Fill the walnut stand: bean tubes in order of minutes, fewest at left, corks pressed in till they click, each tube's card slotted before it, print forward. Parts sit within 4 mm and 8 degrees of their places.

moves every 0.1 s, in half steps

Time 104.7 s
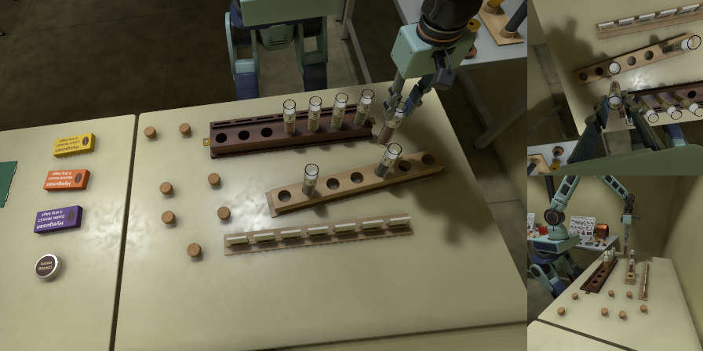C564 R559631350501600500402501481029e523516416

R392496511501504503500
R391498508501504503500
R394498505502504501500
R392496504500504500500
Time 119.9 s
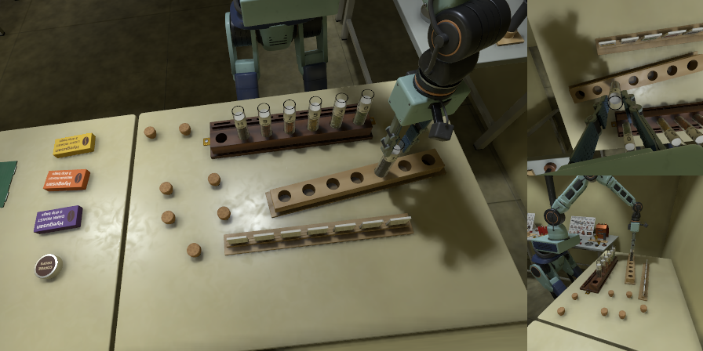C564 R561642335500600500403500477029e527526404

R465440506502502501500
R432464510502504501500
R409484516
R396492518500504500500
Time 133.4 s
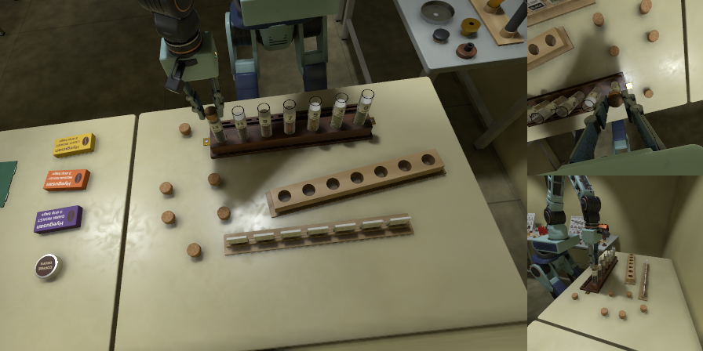C564 R459640363500600499400500491031e488511422

hold
R501508503
R501494503
R499484502
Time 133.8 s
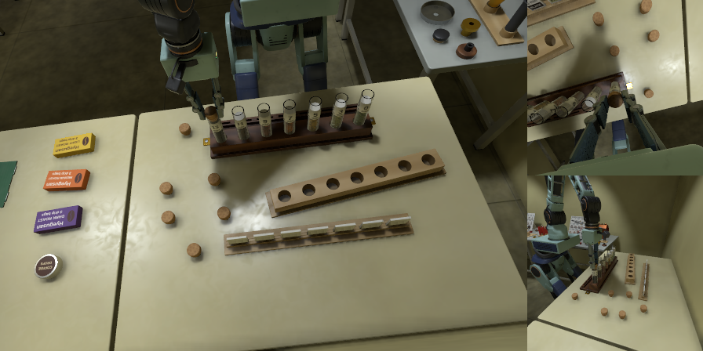C564 R459640363500600500400500491030e488511422

R499474502
R499480502
R500494500
hold
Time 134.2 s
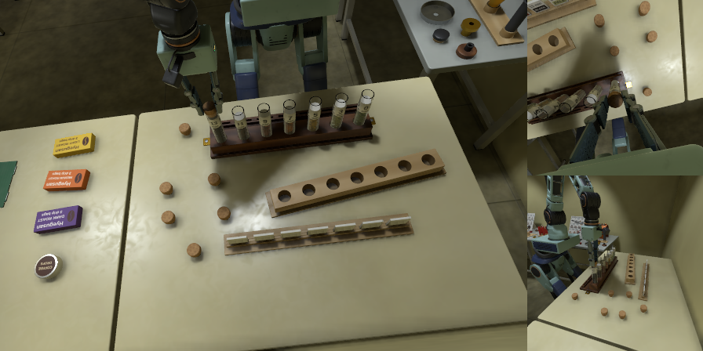C564 R459636363500600500400500491030e489510424

R500500500
hold
hold
R500508500
R500516500
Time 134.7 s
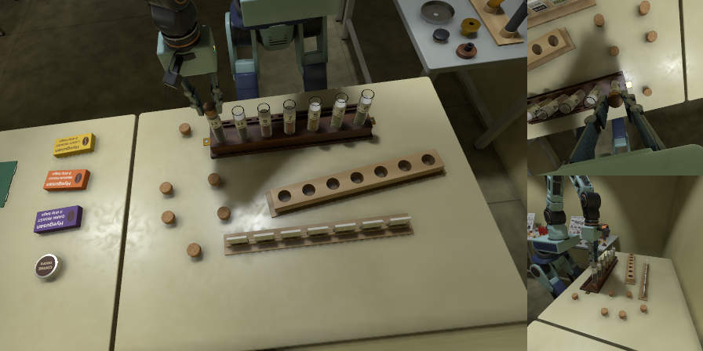C564 R459637363500600500400500491030e489510424

R500518500
R500514500500498500514
hold
R500502500500500500500
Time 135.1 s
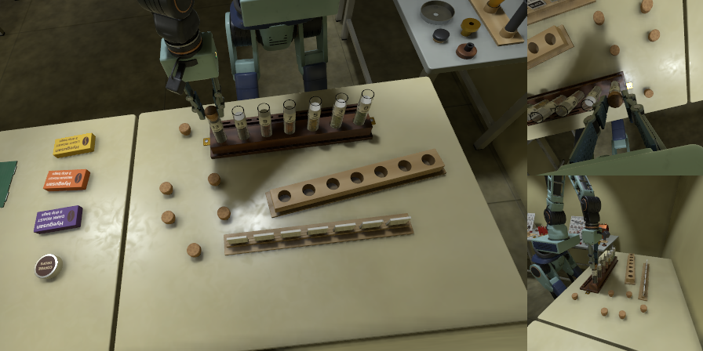C564 R459640363500600500400500490036e488511422

hold
hold
hold
R500486500
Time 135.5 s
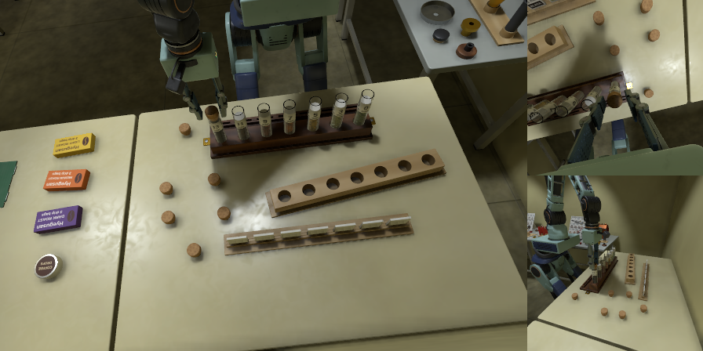C564 R459640363500600500400500490045e488511422

R498470499500500500507
R495454496
R487452488
R468474469
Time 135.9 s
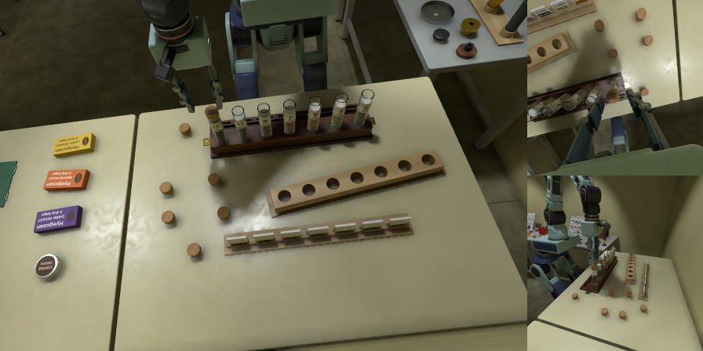C564 R457631362500600500400500490051e489509426

R448510452
R435538440
R434552438
R435558440
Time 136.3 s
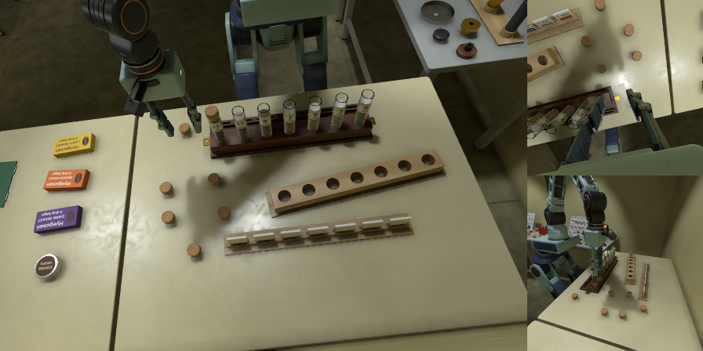C564 R443639349501600501400501490051e481517413

R435564440
R437568441
R438568443
R443566447
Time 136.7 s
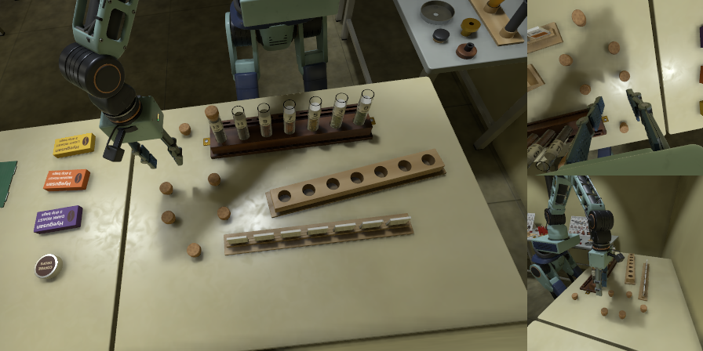C564 R429653337501600501400501491051e471533399

R450564453
R465558464
R481546480
R492528491
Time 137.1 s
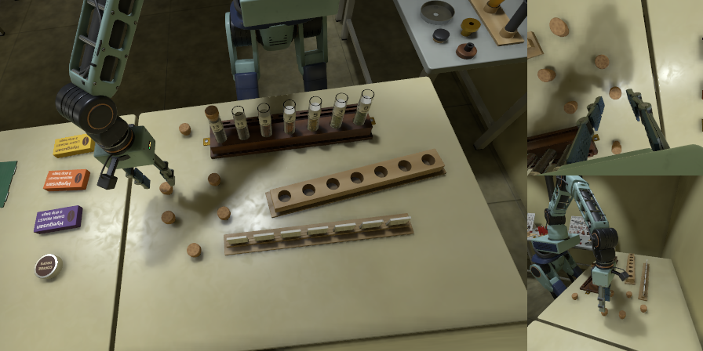C564 R423665330501600501400501491051e464547392

R499512497
R501504498
hold
hold
hold
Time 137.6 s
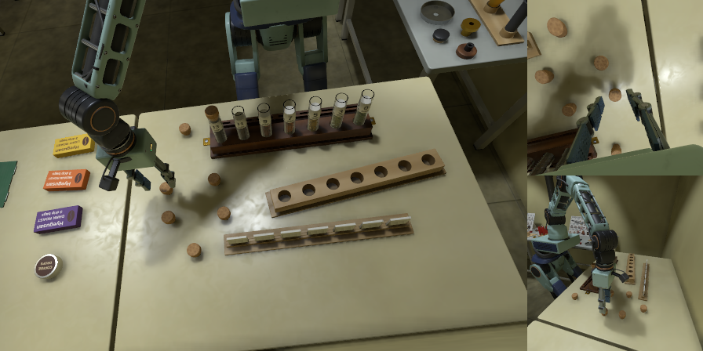C564 R423666330500600500400500491052e464548391

R501510504
R502522507
R501534504
R500540500
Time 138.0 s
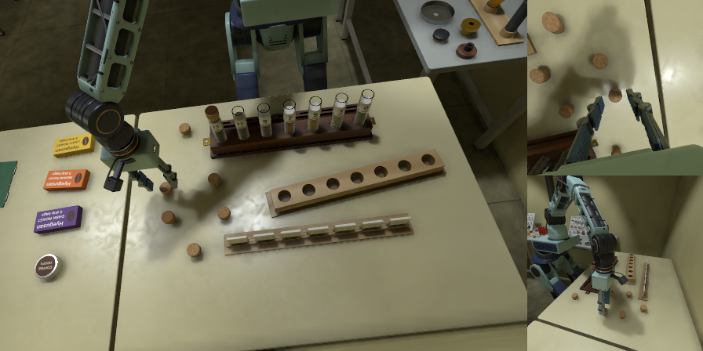C564 R423670331500600500400500491051e464549390

R500532500
R500518500
R500508500
hold
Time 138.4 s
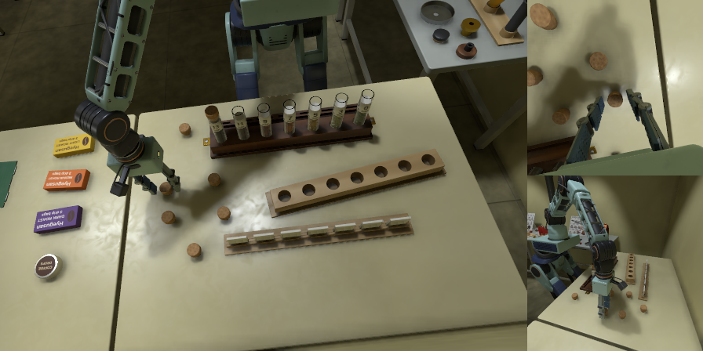C564 R423675331500600500400500491051e463552389

hold
R500498500500500500460
R500498500500500500460
R500500500500500500460
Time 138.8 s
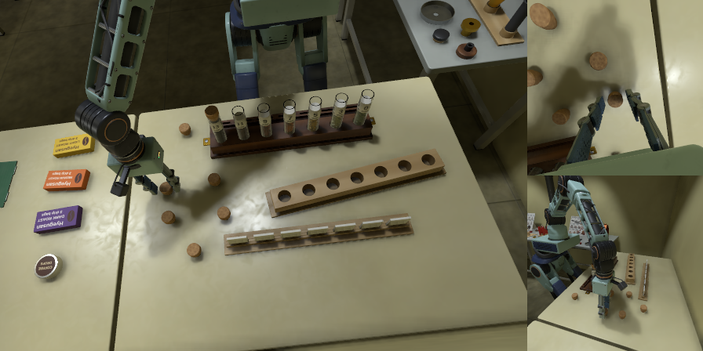C564 R423675331500600500400500491044e463552389

R500500500500500500460
R500500500500500500468
hold
hold
hold
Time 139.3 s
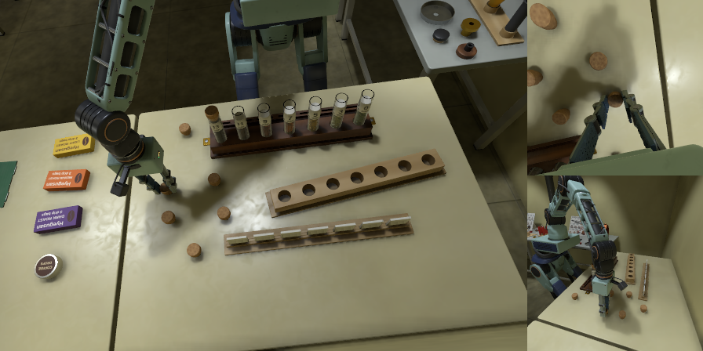C564 R423675331500600500400500491030e463552389

R500488500
R503472503
R515448511
R531430520
